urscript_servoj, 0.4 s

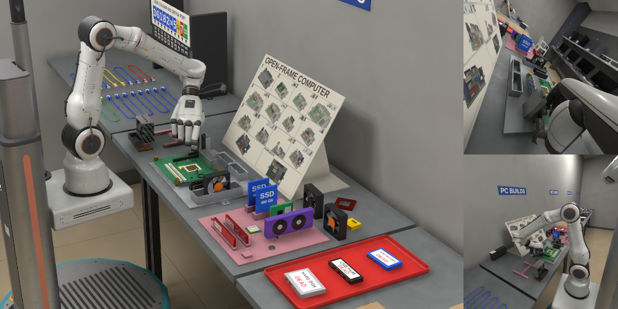R joints -3 7 118 -69 109 106, 414 -131 826, -10 -14 -99, -60 -79 17, 0, tips 24 49 155, 26 79 155, 9 63 99, -14 59 89, -31 58 80. Torso joints 326. Base. Camera -742 -2132 1888, 50 76 -42, 84 -55 0
servoj([-0.0473, 0.1222, 2.0533, -1.2031, 1.8976, 1.8528])
rq_move(254)
set_thumb([0.024, 0.049, 0.155])
set_index([0.026, 0.079, 0.155])
set_middle([0.009, 0.063, 0.099])
set_ring([-0.014, 0.059, 0.089])
set_little([-0.031, 0.058, 0.080])
set_torso([0.326])
set_base([0.000, 0.000, 0.0000])

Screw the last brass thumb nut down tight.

servoj([-0.0458, 0.1276, 2.0502, -1.2046, 1.8951, 1.8538])
rq_move(240)
set_thumb([0.023, 0.044, 0.154])
set_index([0.027, 0.085, 0.155])
set_little([-0.030, 0.058, 0.079])
